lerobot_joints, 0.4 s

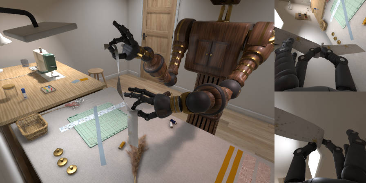R joints 34 -9 100 -2 -27 -22, 783 -176 574, 96 3 29, -29 25 92, 0, tips 0 -10 146, 23 78 145, 0 6 148, -23 78 145. L joints 51 -8 54 57 -71 -64, 789 -41 349, 37 -86 -35, -14 32 -94, 0, tips 0 12 145, 23 -78 145, 0 -5 148, -23 -77 145. Torso joints 814. Camera 1168 295 687, -67 -59 -46, -67 74 3
{"right_j1.pos": 33.9, "right_j2.pos": -9.4, "right_j3.pos": 100.4, "right_j4.pos": -2.0, "right_j5.pos": -27.2, "right_j6.pos": -21.6, "right_grip.pos": 0, "right_thumb_x.pos": 0.0, "right_thumb_y.pos": -9.7, "right_thumb_z.pos": 145.6, "right_index_x.pos": 23.0, "right_index_y.pos": 77.6, "right_index_z.pos": 145.1, "right_middle_x.pos": 0.0, "right_middle_y.pos": 5.5, "right_middle_z.pos": 148.5, "right_ring_x.pos": -23.0, "right_ring_y.pos": 77.9, "right_ring_z.pos": 145.0, "left_j1.pos": 51.4, "left_j2.pos": -7.6, "left_j3.pos": 53.9, "left_j4.pos": 56.5, "left_j5.pos": -71.0, "left_j6.pos": -64.3, "left_grip.pos": 0, "left_thumb_x.pos": 0.0, "left_thumb_y.pos": 11.8, "left_thumb_z.pos": 145.4, "left_index_x.pos": 23.0, "left_index_y.pos": -77.7, "left_index_z.pos": 145.3, "left_middle_x.pos": 0.0, "left_middle_y.pos": -4.9, "left_middle_z.pos": 147.9, "left_ring_x.pos": -23.0, "left_ring_y.pos": -77.4, "left_ring_z.pos": 144.8, "t1.pos": 814.4}

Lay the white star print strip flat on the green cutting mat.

{"right_j1.pos": 35.1, "right_j2.pos": -10.2, "right_j3.pos": 101.6, "right_j4.pos": -5.2, "right_j5.pos": -33.2, "right_j6.pos": -19.9, "right_grip.pos": 0, "right_thumb_x.pos": 0.0, "right_thumb_y.pos": 3.0, "right_thumb_z.pos": 140.0, "right_index_x.pos": 23.0, "right_index_y.pos": 78.1, "right_index_z.pos": 145.2, "right_middle_x.pos": 0.0, "right_middle_y.pos": -15.3, "right_middle_z.pos": 137.5, "right_ring_x.pos": -23.0, "right_ring_y.pos": 78.1, "right_ring_z.pos": 145.4, "left_j1.pos": 50.8, "left_j2.pos": -7.3, "left_j3.pos": 55.0, "left_j4.pos": 56.5, "left_j5.pos": -71.2, "left_j6.pos": -63.8, "left_grip.pos": 0, "left_thumb_x.pos": 0.0, "left_thumb_y.pos": 17.3, "left_thumb_z.pos": 143.4, "left_index_x.pos": 23.0, "left_index_y.pos": -92.7, "left_index_z.pos": 136.8, "left_middle_x.pos": 0.0, "left_middle_y.pos": -9.4, "left_middle_z.pos": 143.9, "left_ring_x.pos": -23.0, "left_ring_y.pos": -91.3, "left_ring_z.pos": 137.7, "t1.pos": 814.4}
